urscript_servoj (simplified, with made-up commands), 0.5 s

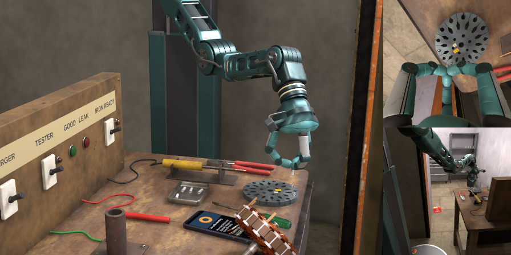R joints -48 45 58 -11 -65 -163, 495 435 65, 1 0 -100, -84 -54 -1, 1, tips 0 -8 136, 8 4 136, -8 4 136. Torso joints 608. Camera 1636 536 494, -92 -27 -28, -28 96 0
servoj([-0.8417, 0.7933, 1.0139, -0.1987, -1.1258, -2.8427])
rq_move(254)
set_thumb([0.000, -0.008, 0.136])
set_index([0.008, 0.004, 0.136])
set_middle([-0.008, 0.004, 0.136])
set_torso([0.608])

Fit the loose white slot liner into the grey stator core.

servoj([-0.8378, 0.8407, 0.8100, -0.1744, -0.9743, -2.8636])
set_thumb([0.000, -0.006, 0.135])
set_index([0.004, 0.002, 0.134])
set_middle([-0.004, 0.003, 0.134])
